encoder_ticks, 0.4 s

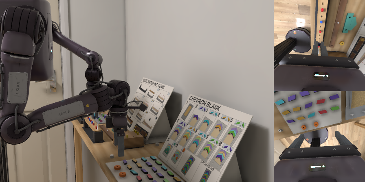R joints -12 1 -19 117 -9 -106 27, 361 -104 124, 0 0 -100, 0 -100 0, 110. L joints 81 92 -113 116 -61 -13 30, 299 415 118, 0 0 -100, 99 16 0, 8. Torso joints 850. Base. Camera 229 -1284 531, 16 97 -17, 99 -17 -1
1917,2061,1837,3383,1944,840,2358,110,2973,3100,759,3367,1359,1899,2384,8,850,0,0,2048

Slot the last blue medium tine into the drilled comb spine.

1916,2062,1836,3383,1944,840,2358,110,2957,3087,748,3353,1388,1894,2378,0,850,0,0,2048
